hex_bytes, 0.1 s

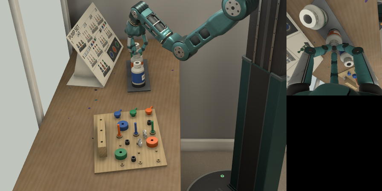R -79 950 1789, 0 100 0, 43 0 -90, 19, tips 0 -18 152, 15 9 152, -16 9 152. Base. Camera 1094, -3 56 83, 100 5 0

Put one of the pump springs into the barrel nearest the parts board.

7F38227C17FF8007F2DD18007E980480E8068017F180C7FF800800800
